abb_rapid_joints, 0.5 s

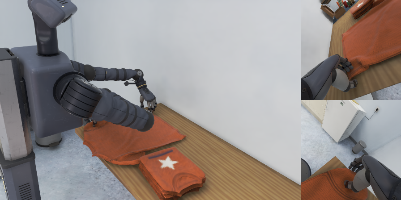R joints 57 -3 -92 91 63 -54 -10, 301 222 17, 0 0 -100, -21 98 -1, 38, tips 15 20 125, 21 74 125, 4 73 125, -12 74 122, -28 76 109. L joints 60 23 -55 42 93 -73 -79, 645 186 16, 0 0 -100, -11 99 0, 34, tips 15 -22 124, 21 -72 125, 4 -71 125, -13 -72 122, -28 -74 109. Torso joints 681. Base. Camera -233 -948 769, 57 70 -43, 80 -60 6
T_ROB_R: MoveAbsJ [56.9,-3.2,-92.2,90.7,62.6,-54.0,-9.8], vmax, fine, tool0;
T_ROB_R: g_MoveTo 37.8;
T_ROB_R: Set_thumb [15.0,20.5,124.5];
T_ROB_R: Set_index [20.6,73.5,125.5];
T_ROB_R: Set_middle [4.3,73.0,125.2];
T_ROB_R: Set_ring [-12.4,73.8,121.5];
T_ROB_R: Set_little [-28.1,75.8,108.9];
T_ROB_L: MoveAbsJ [60.5,23.2,-55.5,41.8,92.6,-73.4,-78.8], vmax, fine, tool0;
T_ROB_L: g_MoveTo 34.1;
T_ROB_L: Set_thumb [15.2,-22.4,124.5];
T_ROB_L: Set_index [21.1,-71.7,125.0];
T_ROB_L: Set_middle [4.0,-71.4,124.8];
T_ROB_L: Set_ring [-12.8,-71.7,121.7];
T_ROB_L: Set_little [-27.7,-73.9,108.9];
Set_torso [681.4];
Set_base [0.0,0.0,0.0];

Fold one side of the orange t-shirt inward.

T_ROB_R: MoveAbsJ [56.8,-3.3,-92.4,90.4,62.4,-53.7,-10.0], vmax, fine, tool0;
T_ROB_R: g_MoveTo 28.2;
T_ROB_R: Set_thumb [14.8,25.4,124.5];
T_ROB_R: Set_index [20.6,68.5,125.5];
T_ROB_R: Set_middle [4.4,68.0,125.1];
T_ROB_R: Set_ring [-12.4,68.8,121.5];
T_ROB_R: Set_little [-27.1,69.8,108.9];
T_ROB_L: MoveAbsJ [60.4,22.9,-55.4,40.9,92.7,-73.3,-79.6], vmax, fine, tool0;
T_ROB_L: g_MoveTo 25.2;
T_ROB_L: Set_thumb [15.2,-27.4,124.5];
T_ROB_L: Set_index [21.1,-67.2,126.0];
T_ROB_L: Set_middle [4.0,-67.0,125.5];
T_ROB_L: Set_ring [-12.8,-66.7,121.7];
T_ROB_L: Set_little [-27.7,-67.9,108.9];
